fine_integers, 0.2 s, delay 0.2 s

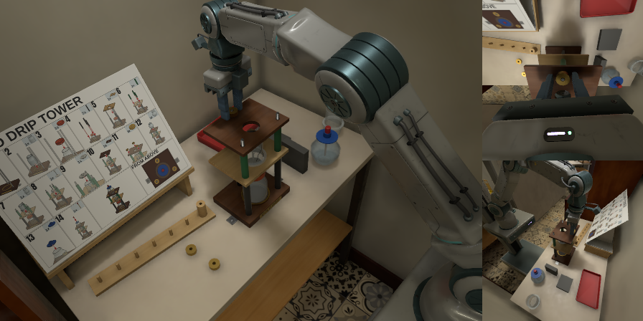R 657 8 288, 0 1 -100, 13 -99 -1, 37. Camera 88 473 844, 54 -46 -70, -69 -72 -7
65708,779,28779,-31225,-2093,59,3678

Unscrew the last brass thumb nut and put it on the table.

65725,657,28692,-31176,2421,109,3678
